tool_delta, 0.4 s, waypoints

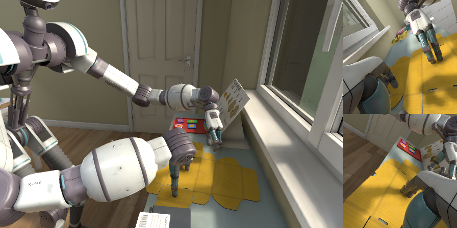R 39 527 621, 2 100 3, 26 -3 97, 119, tips 22 -15 150, 30 130 154, 6 130 154. L 193 497 802, 4 98 -21, -14 21 97, 37, tips 23 -19 142, 23 -98 144, 8 -54 93. Base. Camera 1346, 1 39 92, 100 -1 0

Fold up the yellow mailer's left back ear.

R501499521504502501489t502506502i500500500m497498502 L497506532500501498501t500500500i500499500m500500500 B500500500
